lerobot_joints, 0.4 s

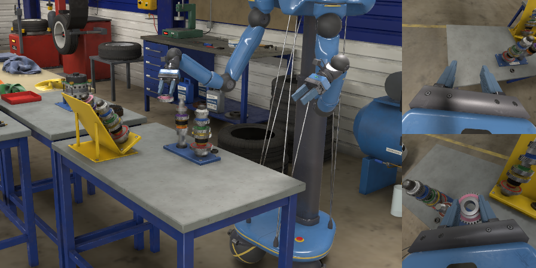R joints 19 22 103 39 -93 137, 639 -257 270, 58 46 -67, 62 -78 0, 43. L joints 49 2 142 51 -106 146, 428 365 332, 77 -24 -59, -29 -96 0, 55. Torso joints 705. Base. Camera 2038 1685 815, -61 -73 -30, -77 64 1
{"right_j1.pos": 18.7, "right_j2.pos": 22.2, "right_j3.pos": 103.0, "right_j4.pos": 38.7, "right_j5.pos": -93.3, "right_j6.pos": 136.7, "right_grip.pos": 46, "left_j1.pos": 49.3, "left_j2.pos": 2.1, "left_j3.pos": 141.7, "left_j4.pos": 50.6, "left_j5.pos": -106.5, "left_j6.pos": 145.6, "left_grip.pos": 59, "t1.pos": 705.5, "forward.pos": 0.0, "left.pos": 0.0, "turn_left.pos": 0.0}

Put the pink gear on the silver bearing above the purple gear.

{"right_j1.pos": 12.1, "right_j2.pos": 19.2, "right_j3.pos": 116.2, "right_j4.pos": 34.3, "right_j5.pos": -97.6, "right_j6.pos": 148.1, "right_grip.pos": 35, "left_j1.pos": 49.4, "left_j2.pos": 2.1, "left_j3.pos": 141.8, "left_j4.pos": 50.7, "left_j5.pos": -106.5, "left_j6.pos": 145.6, "left_grip.pos": 59, "t1.pos": 705.6, "forward.pos": 0.1, "left.pos": 0.0, "turn_left.pos": 0.0}
